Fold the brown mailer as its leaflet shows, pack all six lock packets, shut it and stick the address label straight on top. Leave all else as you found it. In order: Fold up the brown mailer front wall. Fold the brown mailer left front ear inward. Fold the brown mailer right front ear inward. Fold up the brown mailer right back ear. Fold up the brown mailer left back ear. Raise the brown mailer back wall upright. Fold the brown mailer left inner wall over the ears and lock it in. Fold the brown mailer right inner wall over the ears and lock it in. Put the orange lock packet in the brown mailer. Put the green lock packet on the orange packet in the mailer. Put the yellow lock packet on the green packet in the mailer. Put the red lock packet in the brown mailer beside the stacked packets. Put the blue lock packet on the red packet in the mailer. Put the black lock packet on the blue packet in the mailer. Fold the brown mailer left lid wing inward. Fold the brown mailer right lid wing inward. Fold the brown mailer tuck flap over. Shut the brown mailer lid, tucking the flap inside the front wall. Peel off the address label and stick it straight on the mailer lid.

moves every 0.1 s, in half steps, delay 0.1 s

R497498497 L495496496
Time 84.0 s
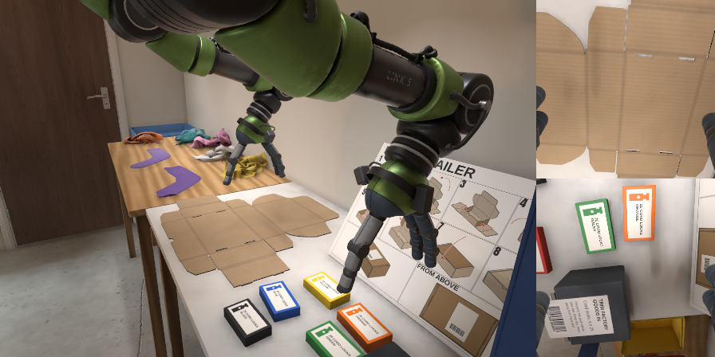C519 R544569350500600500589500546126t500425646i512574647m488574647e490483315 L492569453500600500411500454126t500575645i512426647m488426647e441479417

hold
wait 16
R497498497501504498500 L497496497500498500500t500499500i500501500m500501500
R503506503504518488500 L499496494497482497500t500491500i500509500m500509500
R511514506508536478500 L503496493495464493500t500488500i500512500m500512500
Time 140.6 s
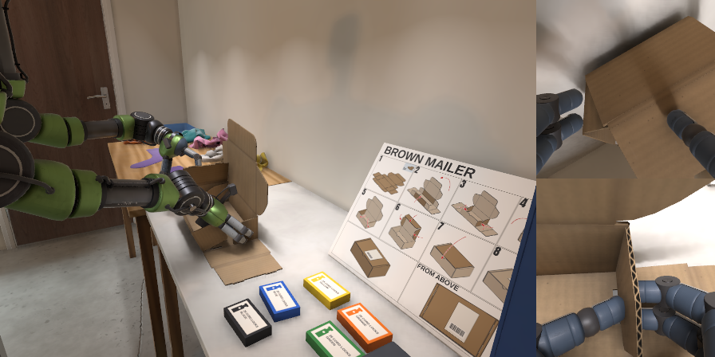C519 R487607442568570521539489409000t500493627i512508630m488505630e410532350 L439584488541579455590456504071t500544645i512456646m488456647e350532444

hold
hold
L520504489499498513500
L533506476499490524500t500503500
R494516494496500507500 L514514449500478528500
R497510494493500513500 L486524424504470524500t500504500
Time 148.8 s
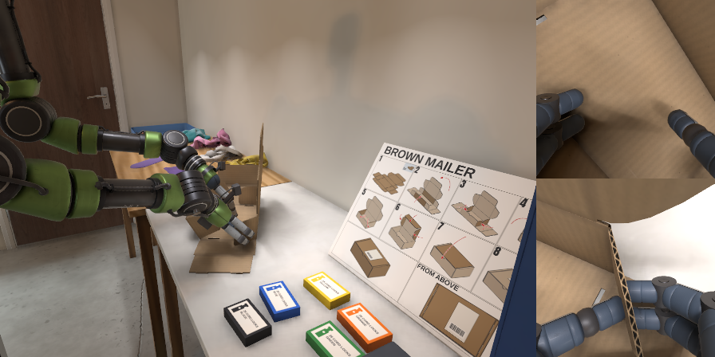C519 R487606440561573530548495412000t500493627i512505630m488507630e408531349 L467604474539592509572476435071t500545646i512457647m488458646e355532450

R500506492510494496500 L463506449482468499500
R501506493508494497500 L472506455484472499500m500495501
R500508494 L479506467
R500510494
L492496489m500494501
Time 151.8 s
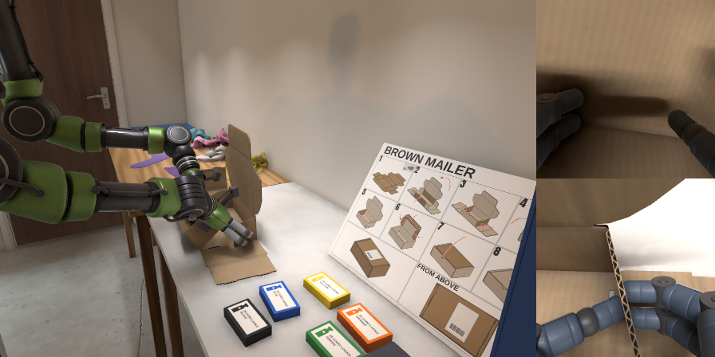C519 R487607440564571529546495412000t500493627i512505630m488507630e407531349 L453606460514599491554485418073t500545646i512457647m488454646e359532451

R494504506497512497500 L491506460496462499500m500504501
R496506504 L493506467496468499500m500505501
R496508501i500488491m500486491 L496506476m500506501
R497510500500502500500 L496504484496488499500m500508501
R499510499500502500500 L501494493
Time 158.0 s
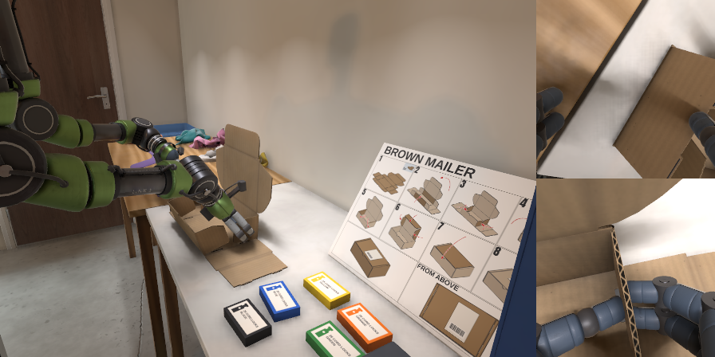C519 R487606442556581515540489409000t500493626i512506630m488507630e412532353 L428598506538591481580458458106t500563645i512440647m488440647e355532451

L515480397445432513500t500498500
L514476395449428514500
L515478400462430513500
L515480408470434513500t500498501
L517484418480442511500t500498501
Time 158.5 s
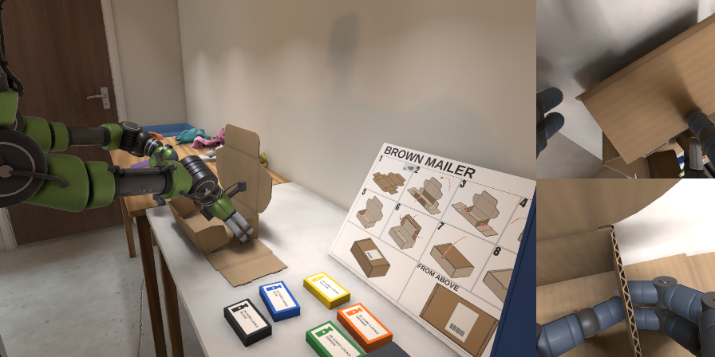C519 R487606442556581515540489409000t500493626i512506630m488507630e412532353 L431595487541586470591460512105t500562645i512440647m488440647e345531436

L518486431486452509500
L514490452493468504500
Lt500497500
hold
hold
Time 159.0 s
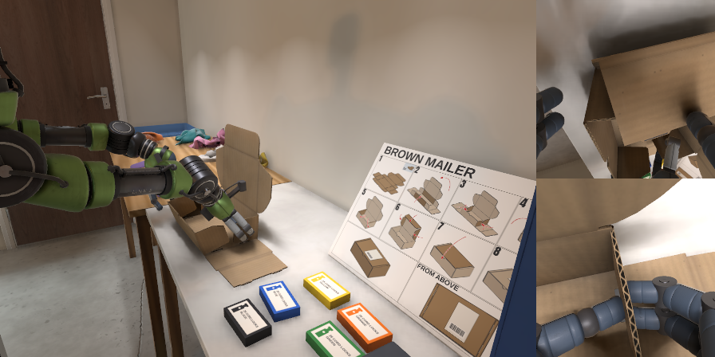C519 R487606442556581515540489409000t500493626i512506630m488507630e412532353 L434593476545586474586466538104t500561645i512440647m488440647e332527430

hold
Lt500499501
hold
L501500499t500495500i500503500m500504500
L503502497499496501500t500489500i500512500m500512500
L507504496497492503500t500489500m500512500
L508506494497492503500t500488500i500512500m500512500
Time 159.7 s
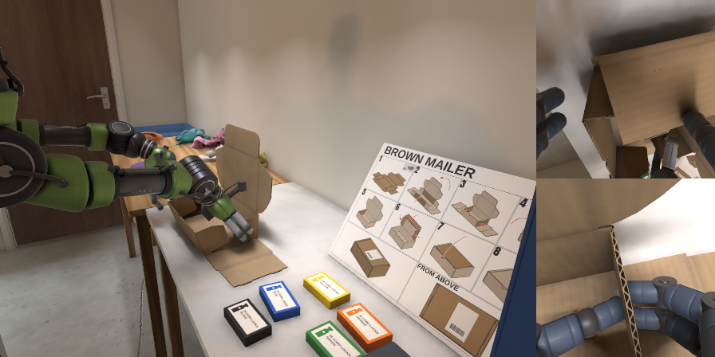C519 R487606442556581515540489409000t500493626i512506630m488507630e412532353 L435593476545586474586466538096t500557645i512444647m488444647e331527430

L508508494499492504500t500488497i500508498m500505500
L507512496501494504500t500489497i500505500m500505499
L506514497504496504500t500493500i500504497m500505497
L507512499t500491501i500504500m500503500
L507510501t500482500i500510499m500509501
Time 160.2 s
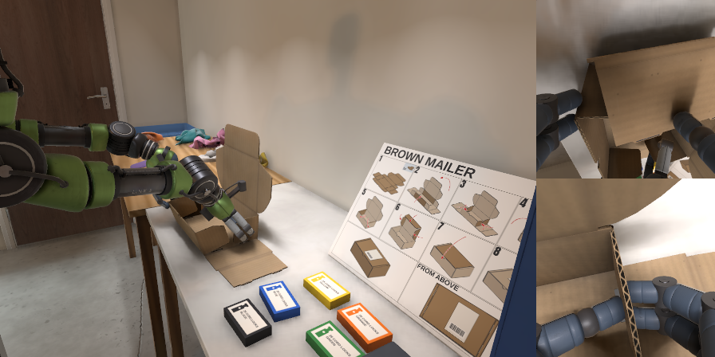C519 R487606442556581515540489409000t500493627i512506630m488507630e412532353 L436593476545586477584467543075t500548643i512457646m488456645e330527431

L508508503t500476496i500514498m500513501
L507506501t500481496i500511498m500511500
L507508501t500491498i500505499m500504500
L507510499t500500499i500498499m500497500
Lt500503500i500496499m500494500
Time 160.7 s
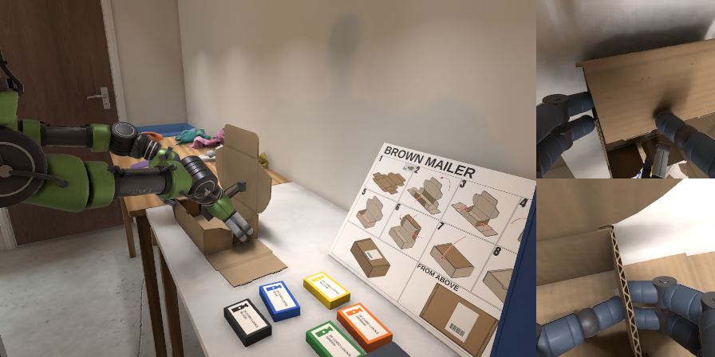C519 R487606442556581515540489409000t500493627i512506630m488507630e412532353 L438594476546586478584466543049t500533641i512467644m488467646e331528432

L507512499
Lt500504500
Lt500504500i500499499m500497499
Lt500505500i500499499
Lm500498499
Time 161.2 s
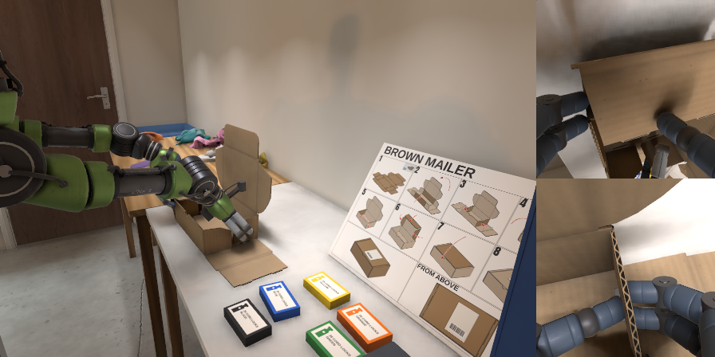C519 R487606442556581515540489409000t500493627i512506630m488507630e412532353 L439594476545586478584466542056t500534640i512462642m488461646e331528433

hold
L501506499t500503500m500499499
L501506499499502504500i500499499
L501498501499510521500
L501490504499520544500
L501482510500532565500t500505504i500497502m500499499
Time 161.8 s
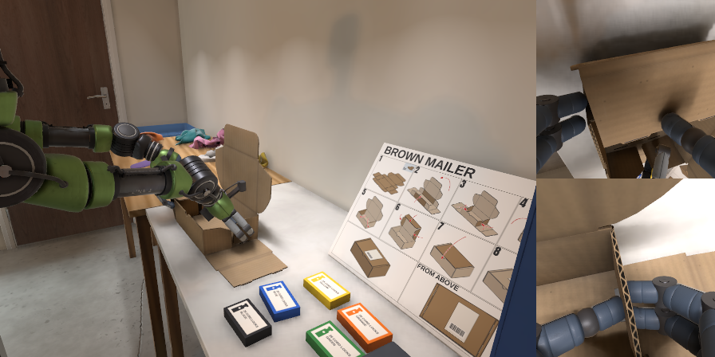C519 R487606442556581515540489409000t500493627i512506630m488507630e412532353 L439594476543587478585468542061t500538639i512461641m488459644e332528434

L501478516504540575500t500505504
L500482517510542564500t500506504
L500492514509532542500t500506503i500500501
Lt500507503
R500500500 L500500500500500500500
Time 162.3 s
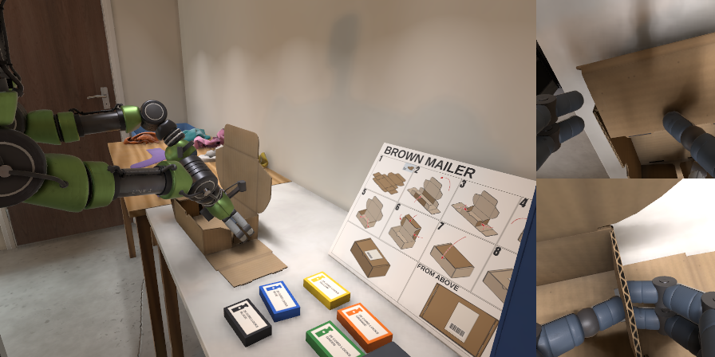C519 R487606442556581515540489409000t500493627i512506630m488507630e412532353 L439590478503597476598502519065t500540642i512458643m488458643e346532444

Lt500507502
Lt500508501
hold
Lt500506500
Lt500504499
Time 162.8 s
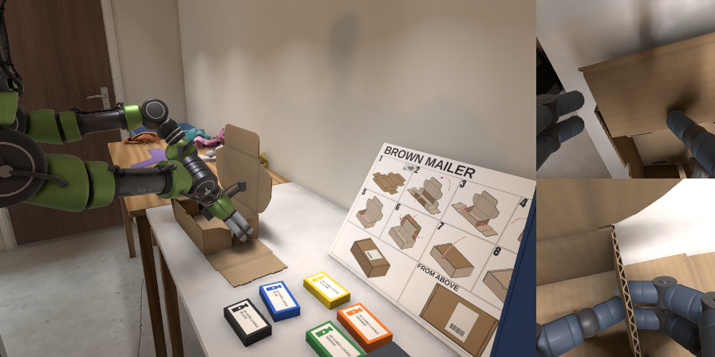C519 R487606442556581515540489409000t500493627i512506630m488507630e412532353 L438590479503597476598501519068t500544644i512458643m488458643e345532444

R499502499 L500504503506514508500
R497504497 L499506510514536520500
L500506517530562518500t500502499
L500508523544580507500t500501500
L500514525554592486500t500501500
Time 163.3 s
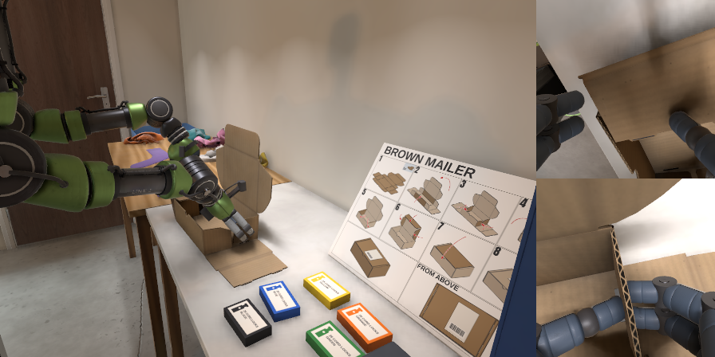C519 R487606442556581515540489409000t500493627i512506630m488507630e412532353 L438590480495598483600506505070t500545642i512458643m488458643e349532446

L500518525554598463500t500500501
L500526525545594443500
L503532523532582428500t500499501
L504536518521568419500t500498500
L506538514511554415500t500497500
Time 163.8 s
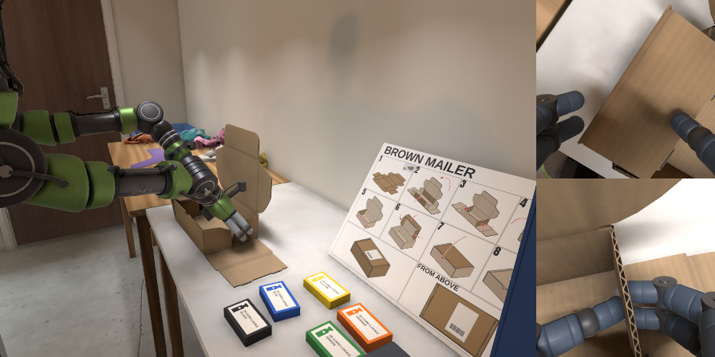C519 R487606442556581515540489409000t500493627i512506630m488507630e412532353 L440591486521597512584489447071t500546642i512458643m488458643e342531441

L507534510507540419500t500496500
L506528506503524429500t500495501
L506520503501512445500t500494501
L504514501501506467500t500494501
Lt500494500
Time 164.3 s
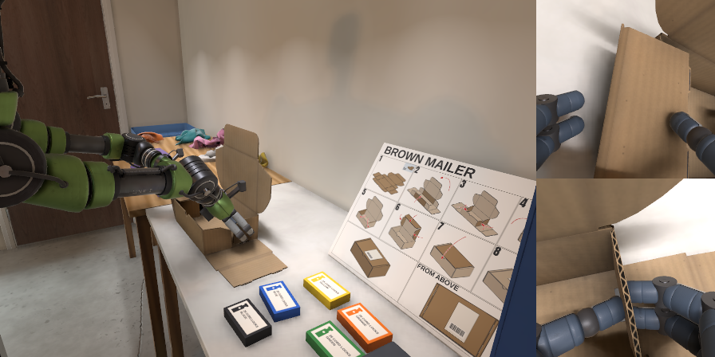C519 R487606442556581515540489409000t500493627i512506630m488507630e412532353 L442596488569572504552455428070t500546642i512458643m488458643e344531437

Lt500494500
L500504500t500493500
hold
hold
Lt500493500
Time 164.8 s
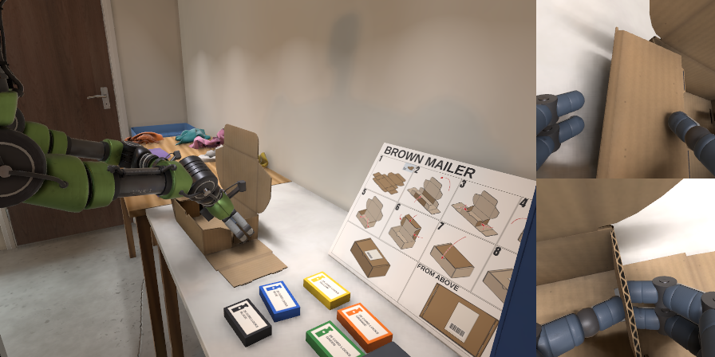C519 R487606442556581515540489409000t500493627i512506630m488507630e412532353 L443596488574567503547451427069t500544642i512458643m488458643e345531438

L501504501t500490491i500507491m500507491
L506504500506500500500t500488491i500508494m500508494
L510506499507500499500t500489498i500506499m500506499
L511506494506500497500t500483495i500511497m500511497
L511508494506498497500t500477491i500516494m500516494
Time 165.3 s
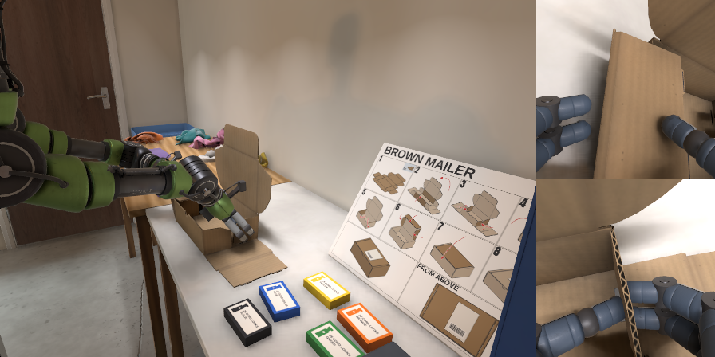C519 R487606442556581515540489409000t500493627i512506630m488507630e412532353 L444596488574567504547452426054t500537636i512466638m488465638e345531438

L516512496506496497500m500515493
L516512496i500510495m500510495
L517512492t500484488i500512490m500513490
L521512490t500487492i500511492m500513491
L525512489t500493496i500507495m500509494
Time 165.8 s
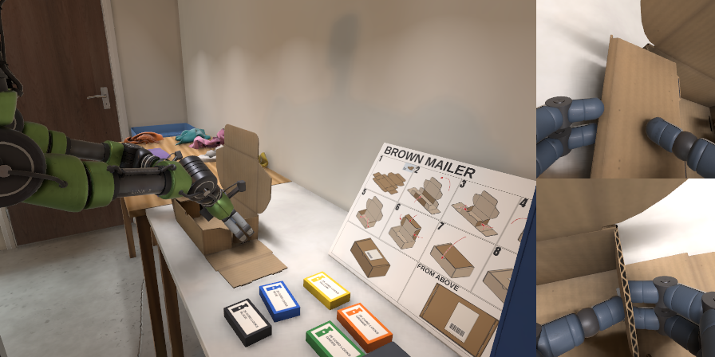C519 R487606442556581515540489409000t500493627i512506630m488507630e412532353 L446596487576564507547452426032t500523629i512475633m488474634e345531438

L528510489t500497502i500505499m500507498
L530510487501500501500t500500503i500504500m500505499
Rt500512493i500484490 L528510489t500501503i500503500m500505499
Lt500502503m500504499
Li500499500m500502499
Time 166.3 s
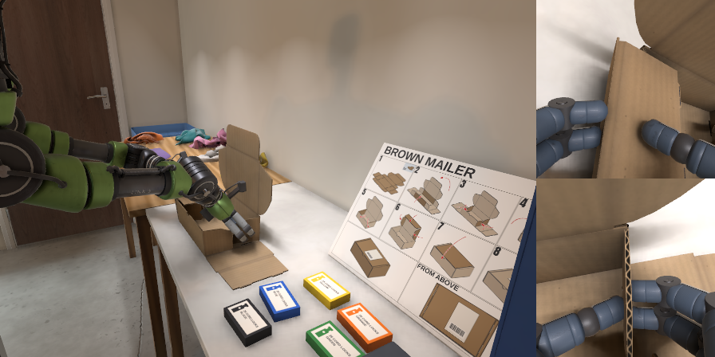C519 R487607441556581515539489409000t500493627i512508630m488506631e412532353 L450596486576564507547452425026t500521626i512479630m488476631e345531440

Lt500501502
Lm500502500
Lt500501502i500499501
hold
hold
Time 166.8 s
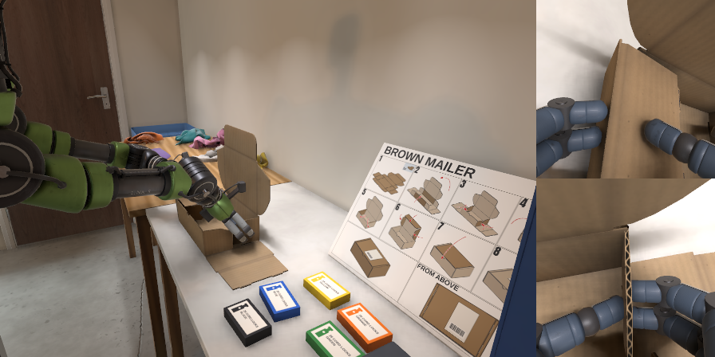C519 R487607441556581515539489409000t500493628i512508630m488506631e412532353 L451597485576564507547452425029t500523627i512478630m488476630e345531441

hold
L507506496501504501500m500501500
L511504492501506501500
L513504487506506503500
L513506484508504506500m500502500
L510508487516502510500t500500501
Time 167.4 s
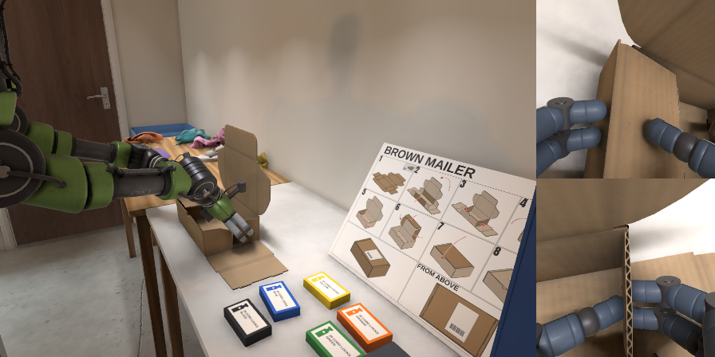C519 R487607441556581515539489409000t500493628i512508630m488506631e412532353 L453596484576565506545454424031t500524628i512478631m488474631e346531441

L508512489524502516500
L506516494534500520500
L503522497540500523500
L500528500544498524500
L499534501545500528500
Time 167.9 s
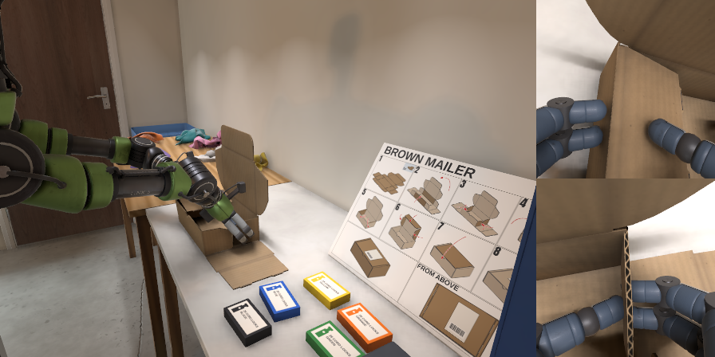C519 R487607441556581515539489409000t500493628i512508630m488506631e412532353 L454597482569570517548473417031t500525628i512478631m488476631e343531441

Rt500513491i500485490 L496542501545500528500
L493548504542500528500
L492550506533498521500
hold
hold
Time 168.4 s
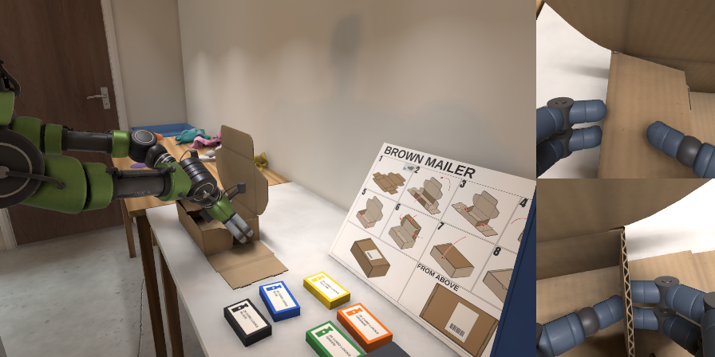C519 R487607441556581515539490409000t500493628i512507630m488506631e412532353 L455596482560572534550499413030t500523624i512478631m488476631e340530442

hold
hold
hold
L487546507487500499500
L487538507469500489500
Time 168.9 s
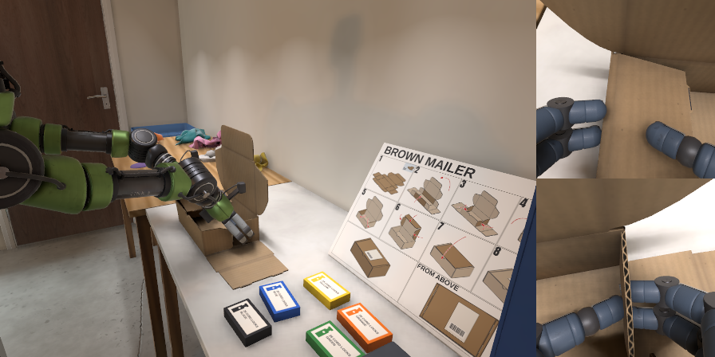C519 R487607441556581515540490409000t500493628i512507630m488506631e412532353 L455596482560572535550501414030t500523624i512478631m488476631e339531442

R500498506497500503500 L487530507452500477500
R501496507496500507500 L490520507446500472500
R501496507494500511500 L493514504455500475500t500506504i500492500m500493500
R504494507492498514500 L497508503466500480500m500493500
R503492506492498514500 L499504501482500487500t500503502i500495500m500496500
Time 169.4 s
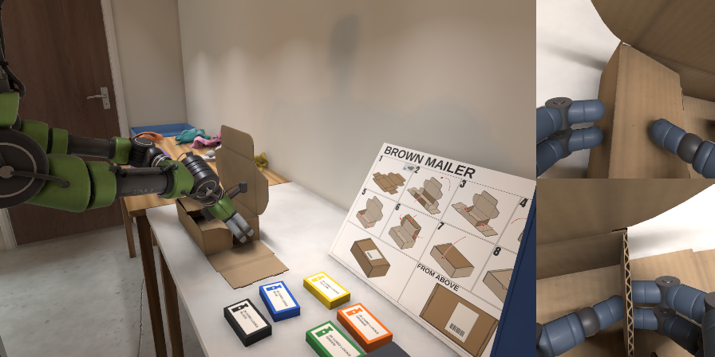C519 R487607441554583513540489409000t500493628i512507630m488506631e412532354 L453597483571569512548466419037t500528629i512474631m488474631e343531441

R503492503493498513500t500513491i500486492 Lt500503501i500497500m500497500
R500494500494500508500
Lt500502501
R499498499 Lt500502500
hold
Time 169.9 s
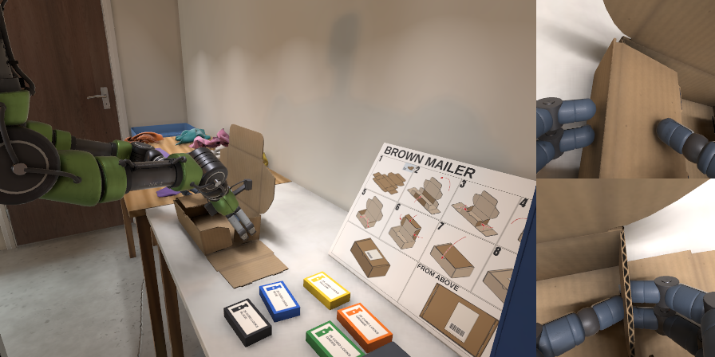C519 R487606442548587510541488409000t500493627i512507630m488506631e414532356 L454597483574567508546459421046t500532630i512470631m488469631e345531441

L499498499500500500500
L499498499
Lt500499500
hold
hold
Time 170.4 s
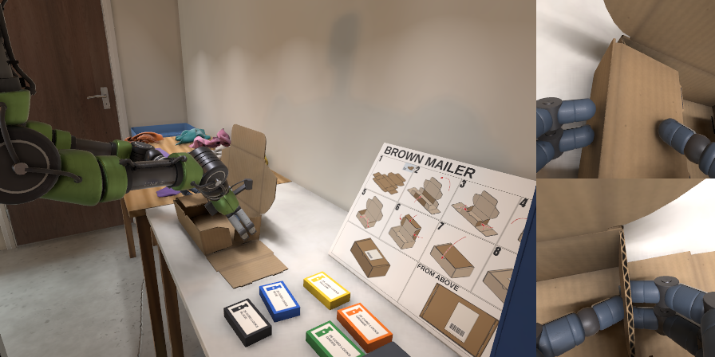C519 R487606442548587510541488409000t500493627i512507630m488506631e414532357 L454597483574567508546459421047t500533630i512470631m488469631e345531441

Lt500499500
Lt500498500
L500502500m500501499
R500500500 L500504500
L500504500501500501500t500498500
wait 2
Lt500497500
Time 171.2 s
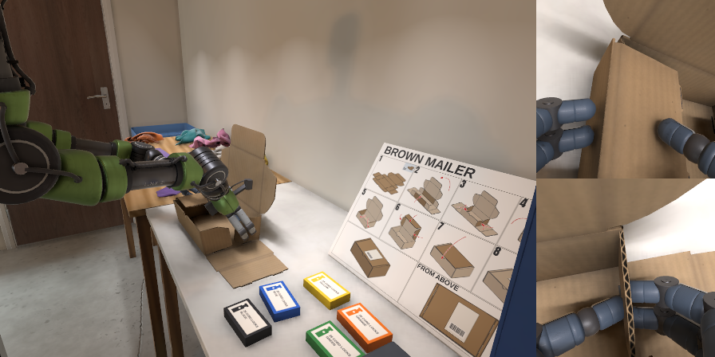C519 R487606442548587510541488409000t500493627i512507630m488506631e415532357 L454597483574567508546459421046t500533630i512470631m488469630e345531441

Lm500501500
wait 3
R500502500 Lt500496500
hold
Lt500496499
Lm500502500
hold
hold
Lt500496499
L500504497
L503506494506498503500
L504510493514498508500
Rt500514490i500487492m500487491 L503514492527498516500t500496499
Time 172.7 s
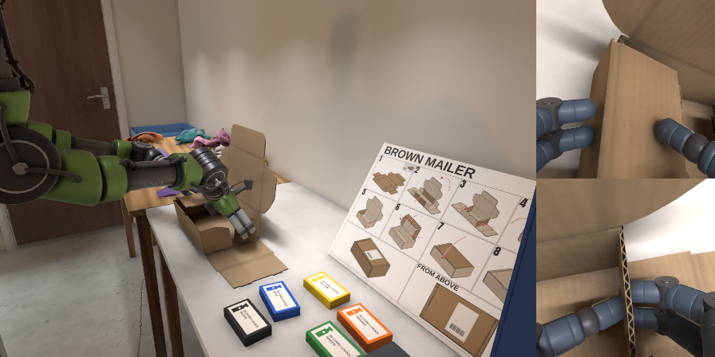C519 R487606442548587510541488409000t500493627i512507630m488506631e415532357 L454597483574567509546459421046t500532630i512470631m488469631e344531441

L503518494534498520500
L500520497537500523500t500495499
L499524499538500524500
L497530500537500523500
R501500501 L499502501493500496500t500496502m500500499
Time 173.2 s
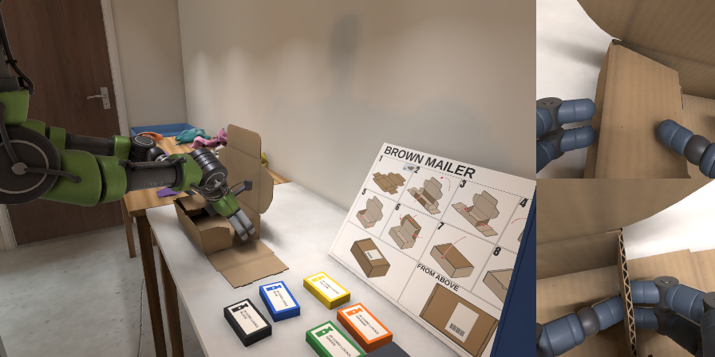C519 R487606442548587510541488409000t500493627i512507630m488506631e415532357 L455597482567571522550480416045t500532628i512470631m488470631e341531441

Lm500499500
Lt500497503
Lt500497502
L501502501t500498501
Lt500498501
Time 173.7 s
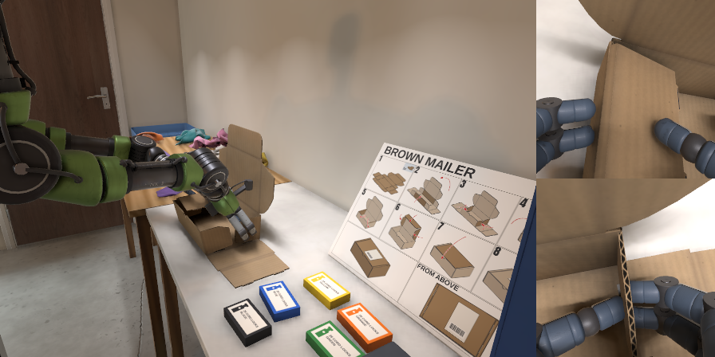C519 R488606442548587510541488410000t500493627i512507630m488506631e415532357 L454597482568571519549475416043t500530630i512470631m488470631e341531440

L500504503501498504500t500505506i500494505m500494505
Ri500488493 L496504504499496513500t500515518i500490514m500488516
L493502504497494525500t500525518i500484514m500482515
L487498501497490540500i500481510m500481510
L483492500497484554500t500513504m500488503
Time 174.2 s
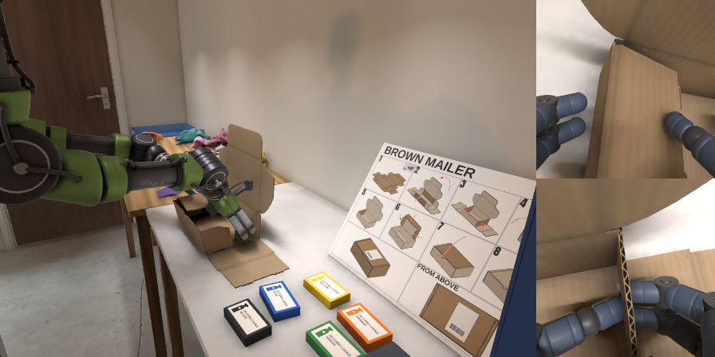C519 R488606442548587510541488410000t500493627i512507630m488506631e415532357 L454596482565574519551477417071t500546645i512459643m488457644e341531441

L480486497494474565500t500506500m500494500
L476482493489460571500
L475480489482444572500
R499500499 L475476483475428568500t500498499
L476476479468416564500t500495499
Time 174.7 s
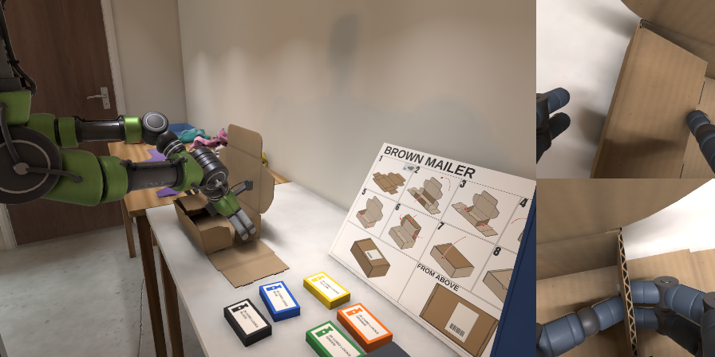C519 R488606442548587510541488410000t500493627i512507630m488506631e415532357 L450594482527594522571496430100t500562647i512446647m488445647e345532445

L476478476463408554500t500493499
L477484475462406538500t500492500
L480490475460408526500t500492500
L482496476456416513500t500492500
L482502479456424504500t500492500
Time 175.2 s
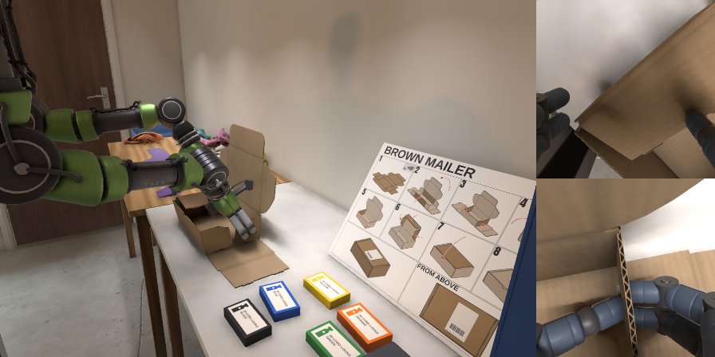C519 R488606442548587510541488410000t500493627i512507630m488506631e415532357 L445591477488599500597511479098t500560645i512445647m488445646e354532449

L483506480458436494500t500493500
L482512482466448483500t500494501
L482520482475458466500
Ri500488494m500486490 L482526482486466452500t500496501
L484532482499472442500
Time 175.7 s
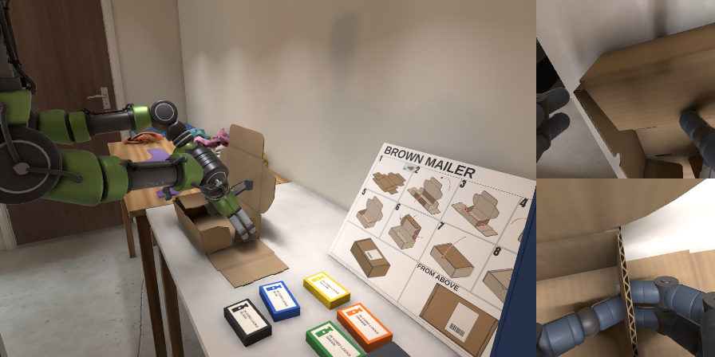C519 R488606442548587510541488410000t500493627i512507630m488506631e415532357 L443591473501596471598504518093t500555645i512445647m488445646e348532446

L487530487507476445500t500497501
L492522494510484462500
L496514499507490479500t500499501
hold
hold
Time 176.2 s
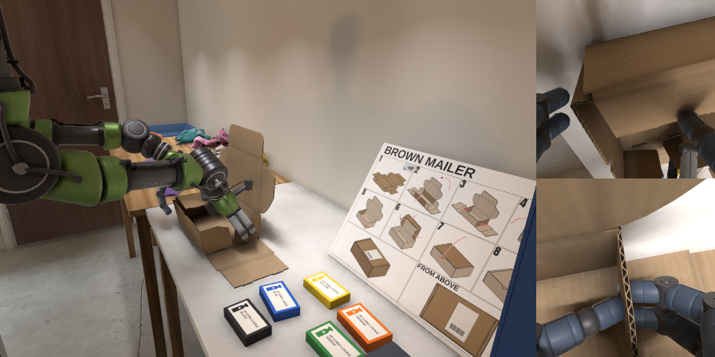C519 R488606442548587510541488410000t500493627i512507630m488506631e415532357 L442596470534590474591474531091t500554646i512445647m488445646e334529438

L499502501t500501500
hold
Lt500495499i500506500m500507500
L501500501t500500499i500501500m500502500
L506498500t500490500i500508501m500509501
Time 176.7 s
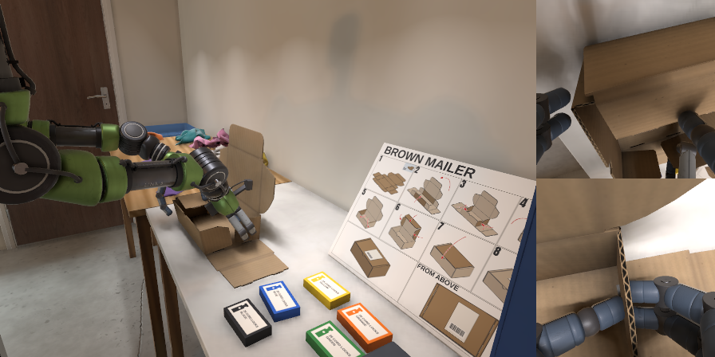C519 R488606442548587510541488410000t500493627i512507630m488506631e415532357 L442596470536590475591472532089t500553646i512448647m488448646e333529437

L507500499501498499500t500478499i500517500m500517500
L508500500t500467496i500525498m500525498
L506502500501500499500t500468494i500524497m500523497
L506504500503502500500t500505500i500497499m500493500
L506506500503502503500t500514502i500492500m500485501
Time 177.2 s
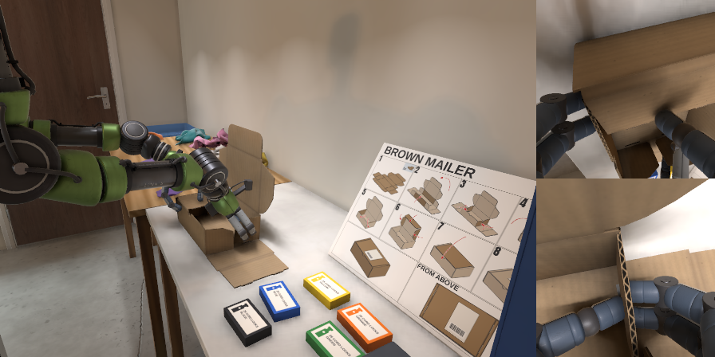C519 R487606442548587510541488410000t500493627i512507630m488506631e415532357 L444595470538589476590471532048t500532643i512463647m488470645e334529438

L508508500504502504500t500518502i500491500m500484501
L507506499504500504500t500512501m500494500
L504508499504502504500t500507500m500499500
L501510499506504503500t500499500i500502500m500502500
L500514500506508506500t500487500i500509500m500508500
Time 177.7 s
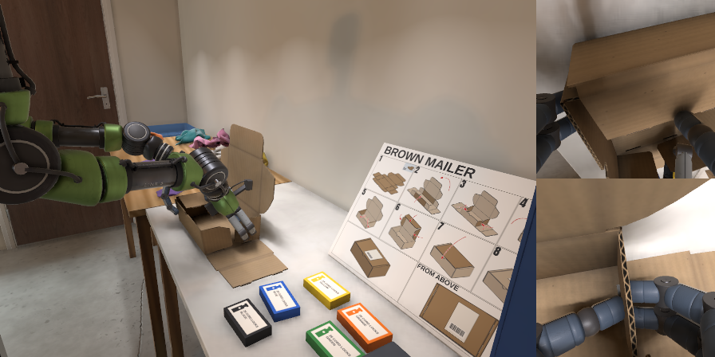C519 R488606442548587510541488409000t500493627i512507630m488506631e415532357 L445596470536591478591471530080t500551646i512453647m488455647e334529439

L499516501507508504500t500475498i500517499m500516499
L497520503507508507500t500466494i500524497m500521497
L493522501507506507500t500473496i500517498m500513498
L493526504507504507500t500482498i500513498m500506497
L497518506507504504500t500503500i500499499m500495498
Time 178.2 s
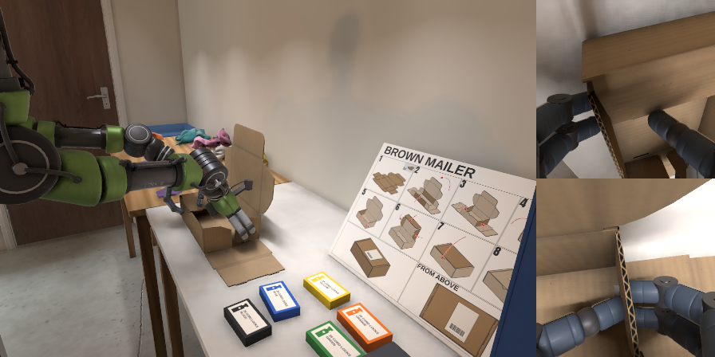C519 R488606442548587510541488410000t500493627i512506630m488507631e415532357 L444599470532593481593473524035t500525642i512471645m488474645e335530440

L497514506t500512501i500493499m500491498
L497508503504502501500t500512501i500492499m500490499
L499504501t500516502i500488502m500486503
Lt500515503i500490503m500489504
Lt500513502i500493502
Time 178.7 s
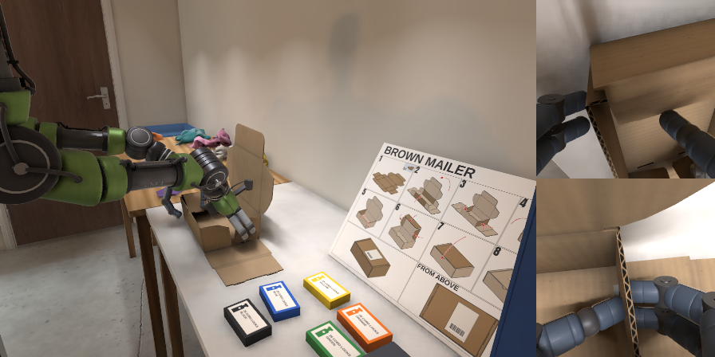C519 R488606442548587510541488409000t500493627i512506630m488507631e415532357 L444601472531594483594473522063t500540644i512461645m488460644e336530440

Rt500514490i500489495 Lt500509501
hold
R499500499 Lt500502500
Lt500499500
Lt500498500
Lt500497500
Lt500496500
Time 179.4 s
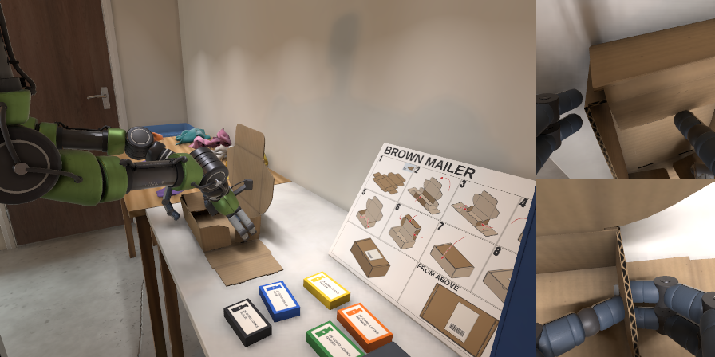C519 R488606442548587510541488410000t500493627i512507630m488507631e415532357 L444601472531594483594473521078t500550646i512456646m488456647e336530440

Lt500495500
Lt500495500
R497502500 Lt500495500
Lt500495500
hold
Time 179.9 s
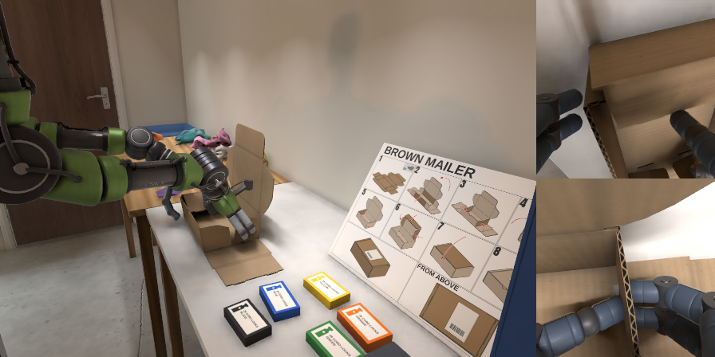C519 R488606442548587510541488410000t500493627i512507630m488507631e415532357 L444601472531594483594473521074t500546646i512456646m488456647e336530440

hold
hold
L490502510507524499500
L482504521516548493500
L477504528527564487500
